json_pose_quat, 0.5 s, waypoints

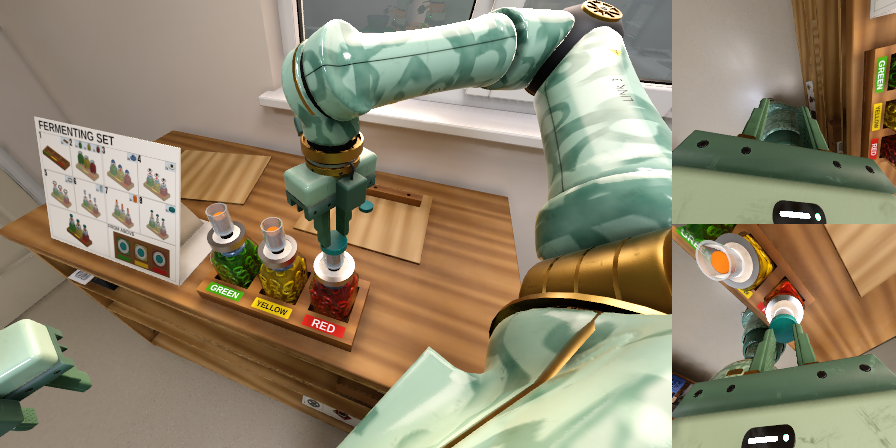R 353 -224 231, -1 0 -100, 1 -100 0, 25. L 403 149 168, 17 2 -98, 9 -100 0, 40. Base. Head -40 45. Camera 142 -52 521, 54 -45 -71, -64 -77 0
{"right": {"position": [0.353, -0.224, 0.231], "rotation": [0.001, -1.000, -0.006, 0.004], "gripper": 0.025}, "left": {"position": [0.403, 0.149, 0.168], "rotation": [0.004, -0.995, -0.045, -0.087], "gripper": 0.040}, "base": [0.000, 0.000, 0.000], "head": [-0.697, 0.787]}

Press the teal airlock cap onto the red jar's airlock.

{"right": {"position": [0.354, -0.223, 0.227], "gripper": 0.001}}
